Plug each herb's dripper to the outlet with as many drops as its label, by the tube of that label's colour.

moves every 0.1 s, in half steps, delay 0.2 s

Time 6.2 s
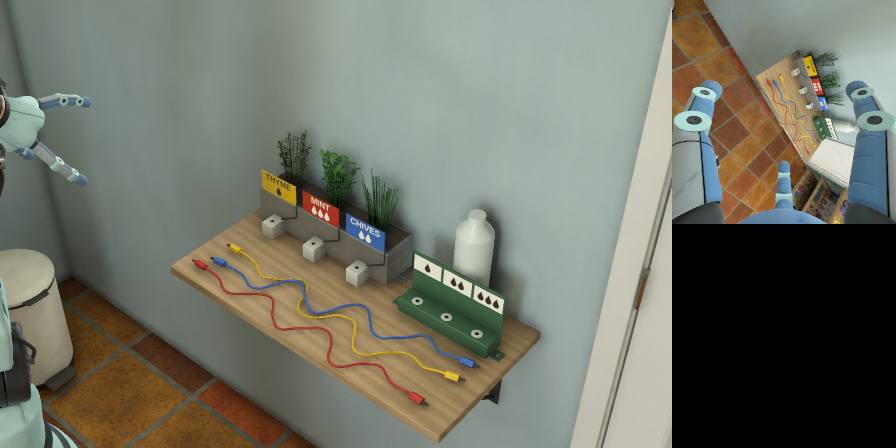C538 R383722586545574551590462476142t500418647i571541647m429541647e387657475

hold
B505498500
B516492500
B530485500
B540481500
B541480501
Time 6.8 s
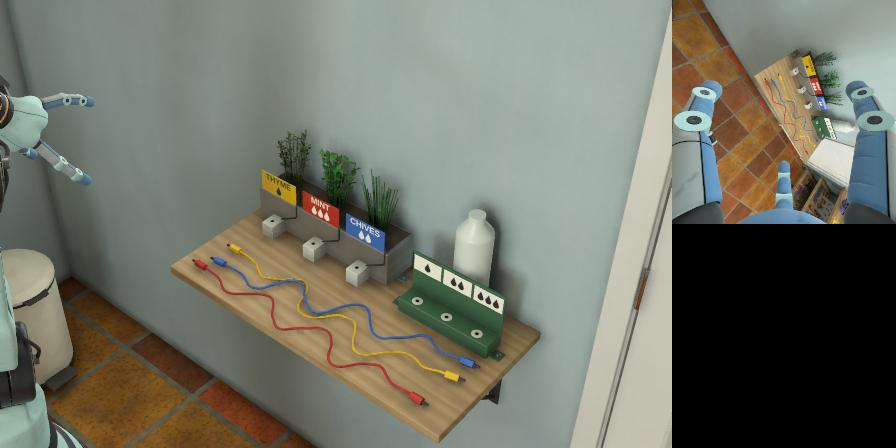C538 R387722586545573551589462476142t500418647i571541647m429541647e390657475

B533484501
B518491500
hold
hold
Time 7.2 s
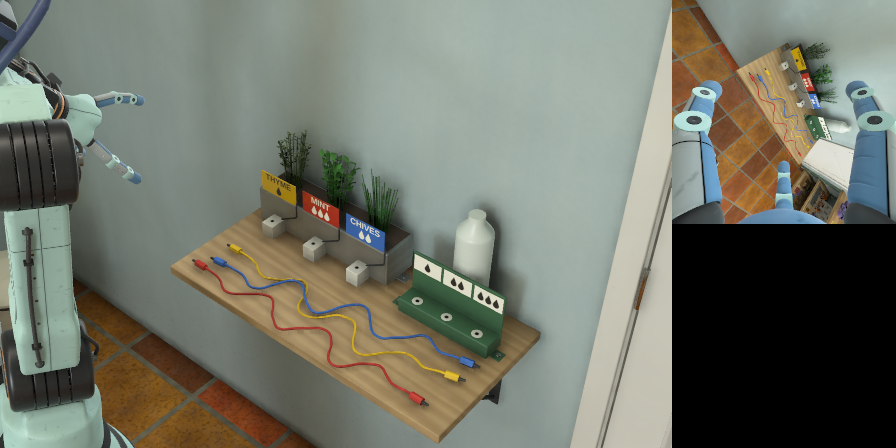C538 R407722587544574551590463476142t500418647i571541647m429541647e410656476

hold
hold
hold
hold
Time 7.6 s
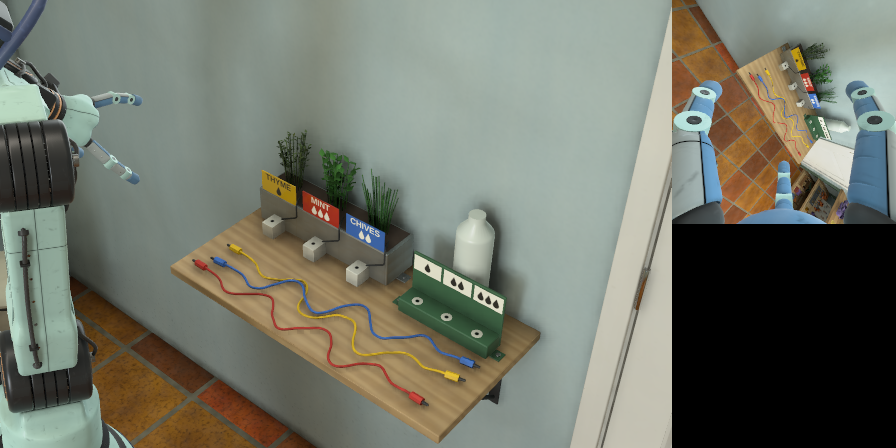C538 R405722587545574551589462476142t500418647i571541647m429541647e410657476

hold
R520512493494500499500t500505500i495497500m505497500
R547526487486502498500t500512500i490494500m510494500
R564536484482504497500i490494500m510494500
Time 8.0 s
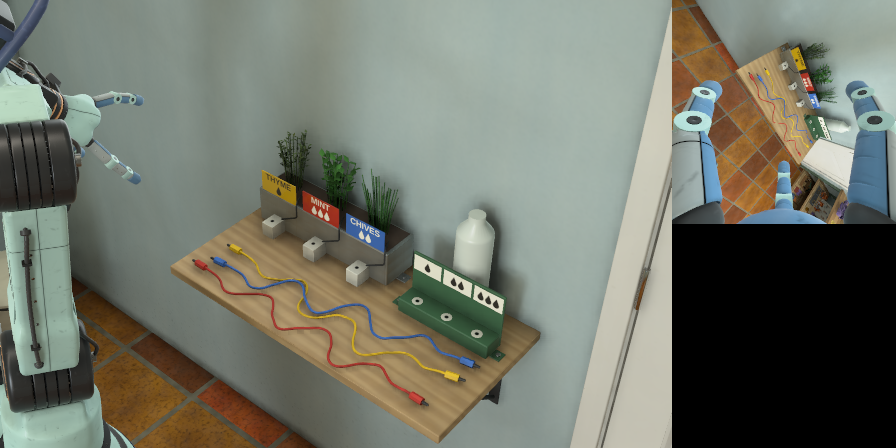C538 R406722587545574551590462476142t500418647i571541647m429541647e410657476

R571542482477502497500t500510499i491495499m509495499
R578546479475502498500t500506500i491495500m509495500
R584548477477502499500t500505500i490495500m510495500
R586548476476502501500t500505500i490494500m510494500
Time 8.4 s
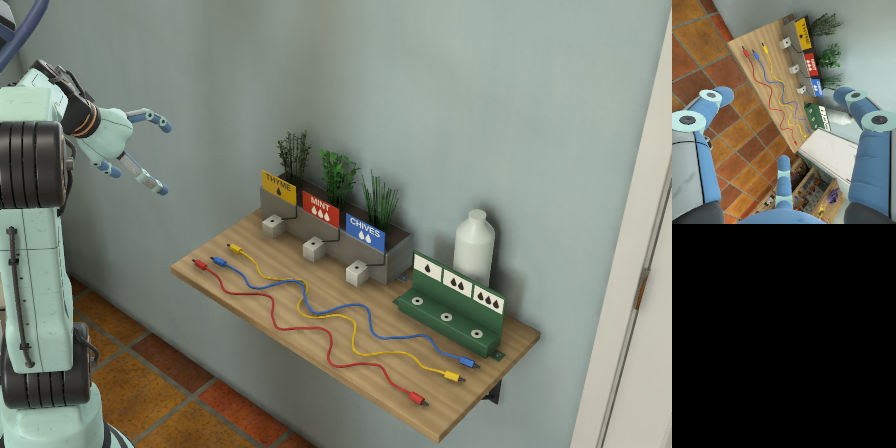C538 R423732582546581536589457482116t500433647i557533647m443533647e406656477

R589548475475502502500t500507500i490494500m510494500
R589548475477502503500t500508500i490494500m510494500
R587548474479500504500t500508500i490494500m510494500
R586546476480500507500t500508500i490494500m510494500
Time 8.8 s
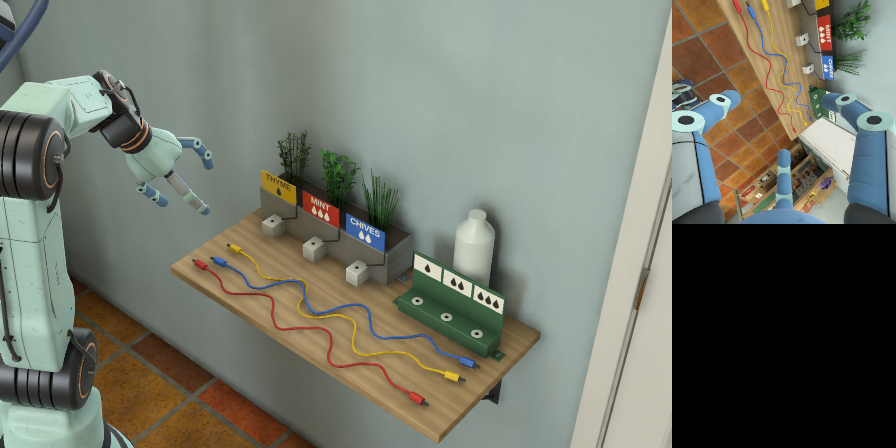C538 R442743576545587521589457489093t500441647i545526647m455526647e404655483

R586546476482500507500t500509500i490494500m510494500
R589546475481500509500t500509500i489494500m511494500
R589546475483500510500t500511500i489494500m511494500
R589546475485500511500t500512500i489494500m511494500
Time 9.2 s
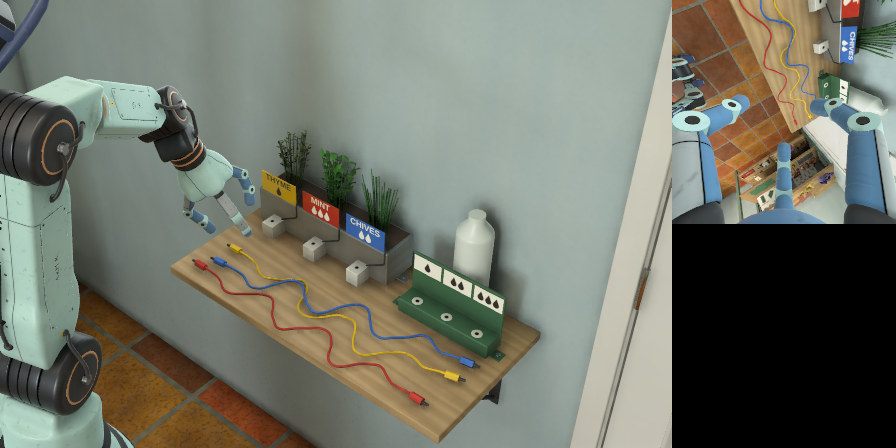C538 R458752571540591510592461494071t500450647i535520647m465520647e405656490

R590546473487498510500t500512500i490494500m510494500
R589544475489498511500t500512500i495497500m505497500
R589544475491498511500t500512500i496498500m504498500
R590548473493498512500t500507500i498499499m502499499
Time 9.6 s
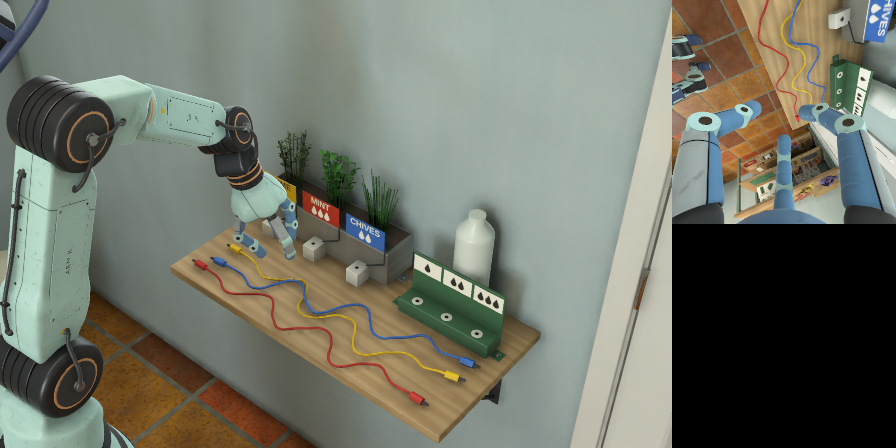C538 R480763564530595499595470499041t500466647i522513647m478513647e416659504

R590548473495498513500t500510496i484491493m516491493
R587548474495498511500t500505500i499499500m501499500
R587548474497498512500t500511496i488493494m512493494
R586550476500498511500t500500502i507504503m493504503
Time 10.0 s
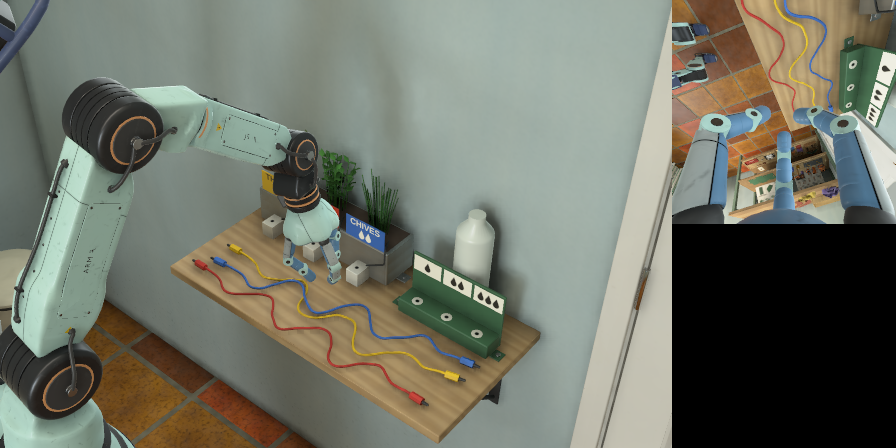C538 R497772558521598495598479501022t500476645i514508644m486508644e427664511

R589552475500496511500
R586552476501496509500
R584554477503498508500
R584556477506498507500
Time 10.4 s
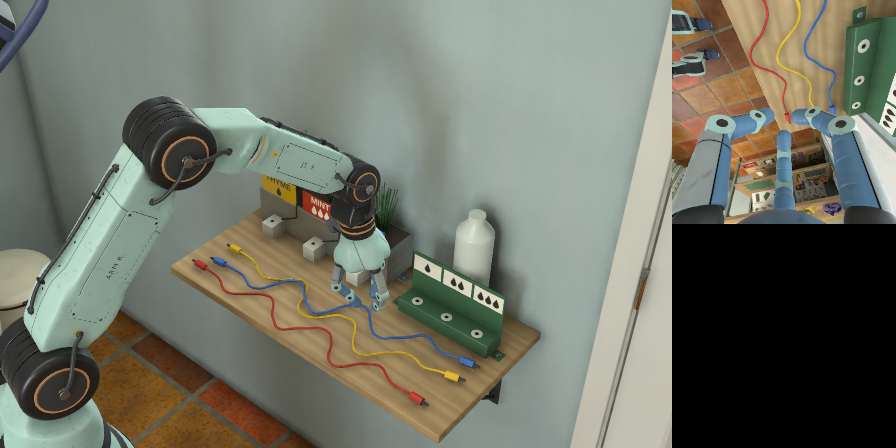C538 R516784553512599495599488504026t500478646i518510646m482510646e443675516

R586558478506498507500
R583558479506498507500
R578556481507498505500
R571552482506498502500
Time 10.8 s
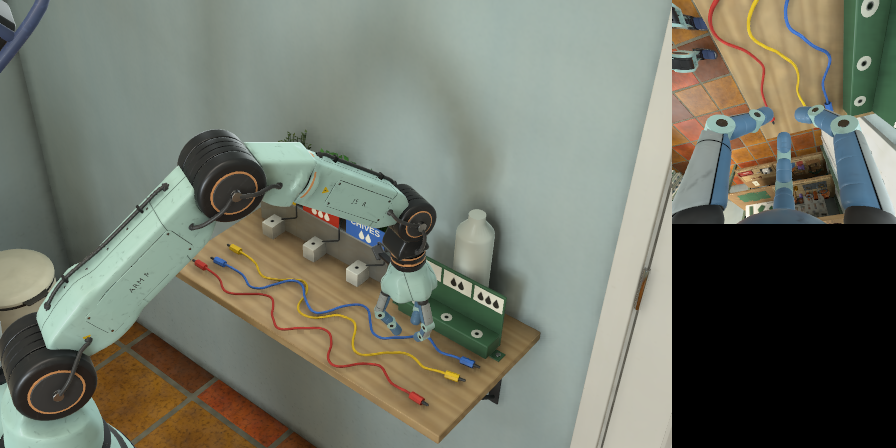C538 R537798547504600499600496505029t500477647i520511647m480511647e463693517

R563546485506498501500
R550538489504498500500
R538530492504498500500
R520516493
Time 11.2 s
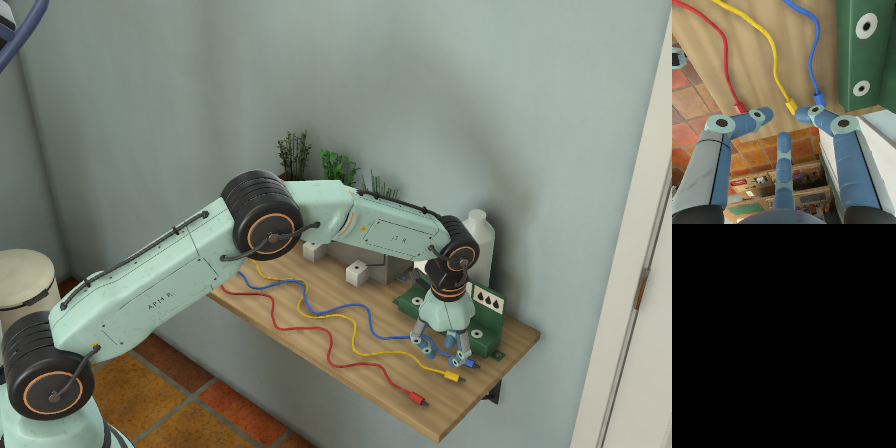C538 R549807544502600503600497506029t500477647i520511647m480511647e472705516

R505504498
hold
hold
hold
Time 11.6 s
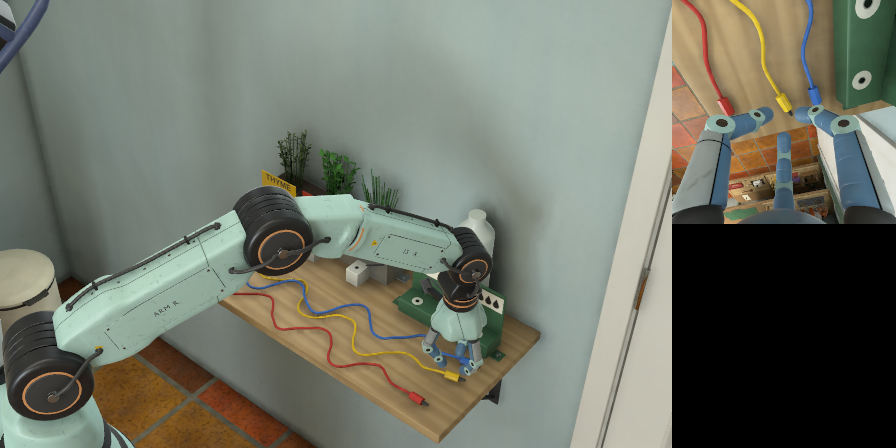C538 R553810543502600505600497507029t500477647i520511647m480512647e476712515

R499514502500502500500
R497528503
R497536503499502502500
R497538501
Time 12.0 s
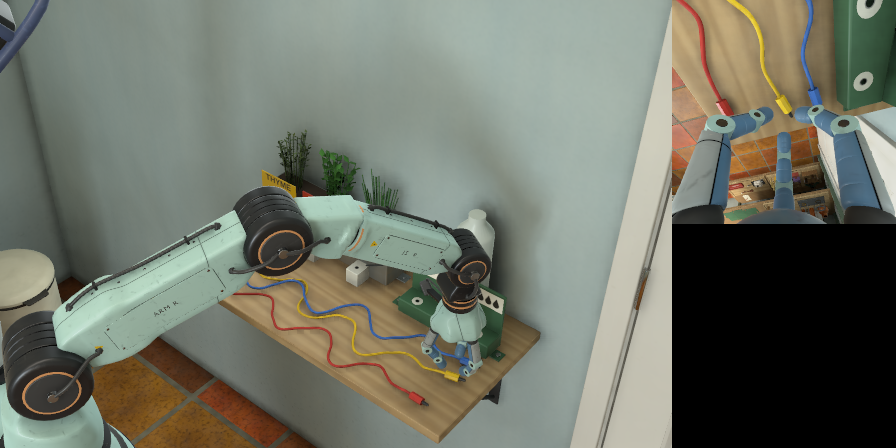C538 R553812543503600505600497506029t500477647i520511647m480512647e476712515

R497536501500502500500
R500530500
R500524500
R500518500
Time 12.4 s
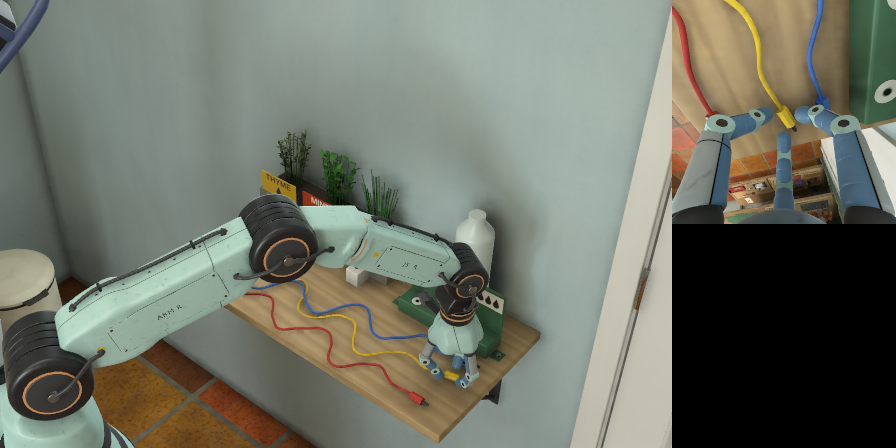C538 R552820543502600504600498505029t500477647i520511647m480511647e477716516

hold
hold
R497510503t500504501i496497500m503498501
R494506504
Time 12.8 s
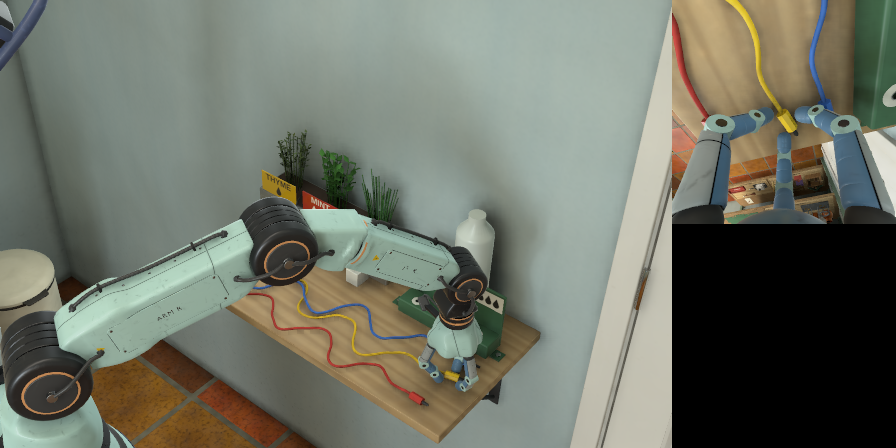C538 R552821543502600504600498505029t500478646i520511647m480512646e478718516

Rt500504500i495497500m503497500
Rt500505500i495498500m504497500
R499506502t500505500i495498500m504497500
Rt500503500i499500500m500499500
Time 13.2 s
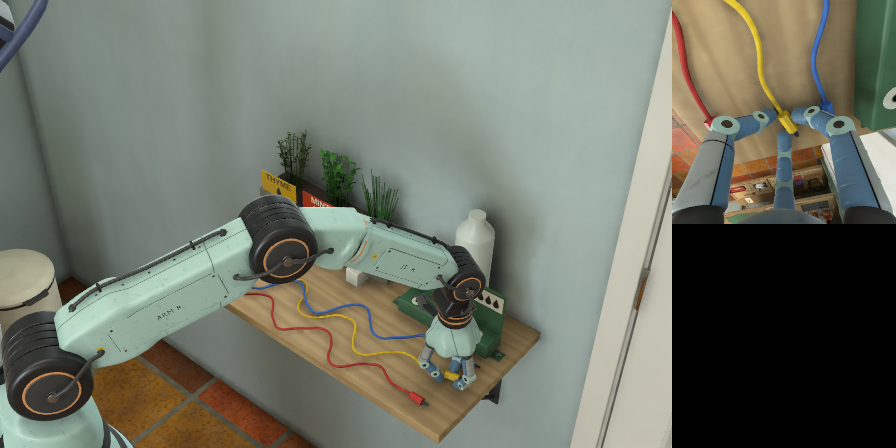C538 R551821544502600504600498505022t500482647i516509647m482511647e477717516

Rt500502498i495497497m504497498
Rt500505496i490494494m508495495
Rt500506496i489493493m510495495
Ri490493495m508497497
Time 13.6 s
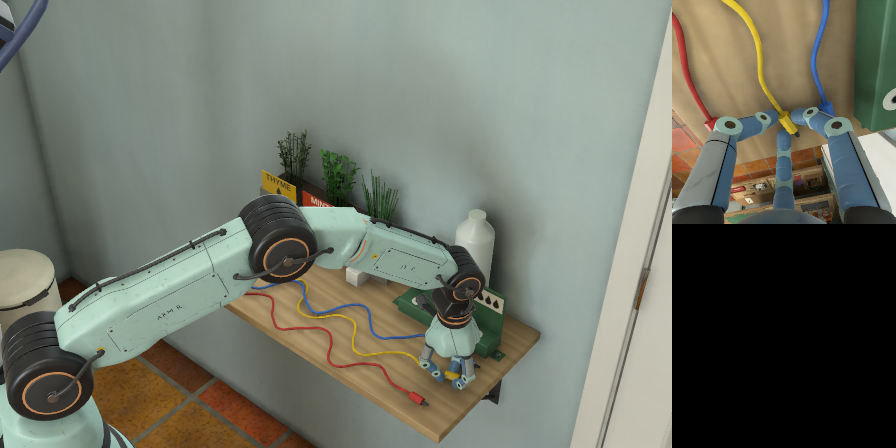C538 R551821544502600504600498505018t500484646i515509647m484509646e477717516

R500500500t500505498i491493495m506500498
R500494500
R499488497t500504499i492493496m504502499
R499480497t500503500i494494497m503503500
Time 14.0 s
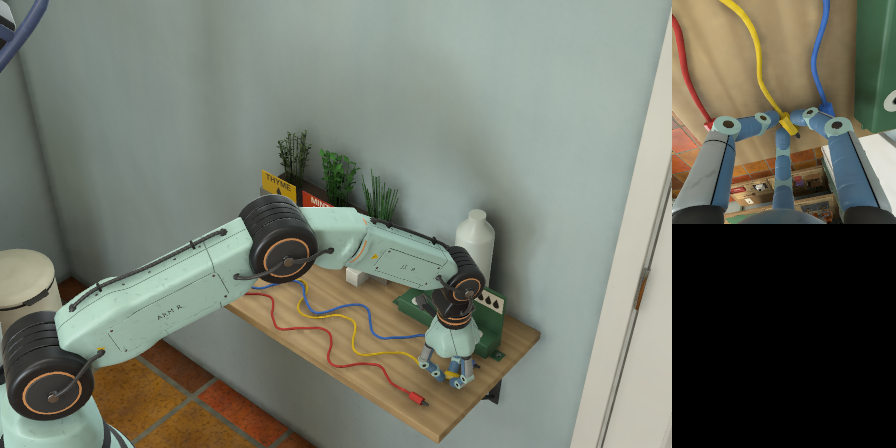C538 R551821544502600504600498505015t500485645i514509646m486506645e477717516

R499474497t500503499i493494496
R497468497
R497464497t500504498i491496496m504497498
R497464497
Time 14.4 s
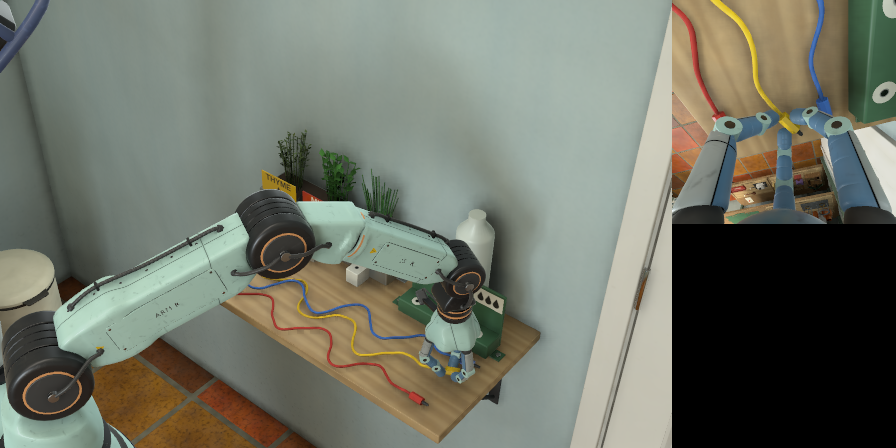C538 R551815543502600505600498505015t500485646i515508647m487508645e476713516

R498476499
hold
R500500500
hold
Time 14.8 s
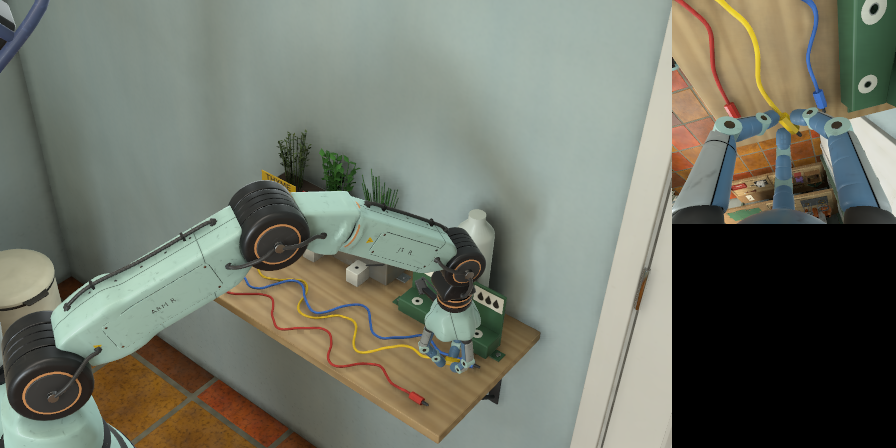C538 R550810543502600505600498505015t500485646i514509647m487507645e475709515

R499498502t500505498i491494496m505498498
R493490517503508508500t500506498i490494495m506497497
R489482532507518518500i489494495
R487482536512526527500m506498497
R489484532515532532500t500507497i488492494m508498497
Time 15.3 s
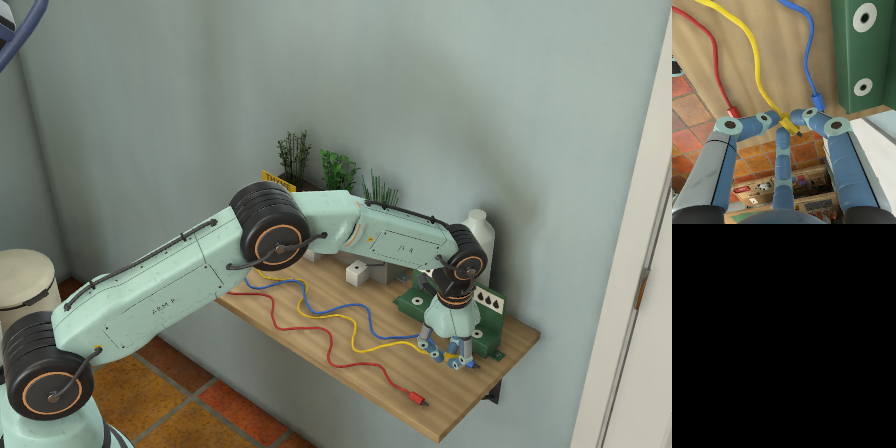C538 R549809546498600506600502500013t500486646i514509647m488505644e475710515

R490484528520536535500t500508496i486491493m509497496
R489486530524538536500t500509496i485490492m510496496
R487488531526538535500m509497496
R487492531528538531500i485490491
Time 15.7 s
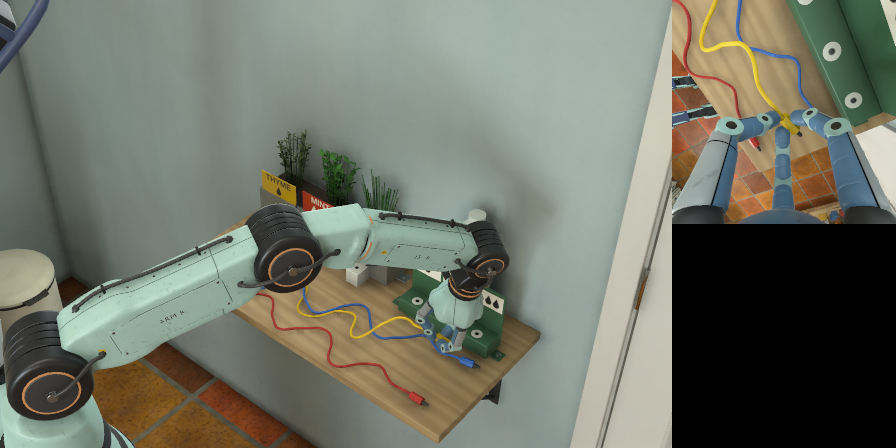C538 R546805553478595522594527478011t500487646i514509647m489504644e479720515

R487494531531540529500t500509496
R484496532534540527500
R483496534537538525500
R484498532538538523500
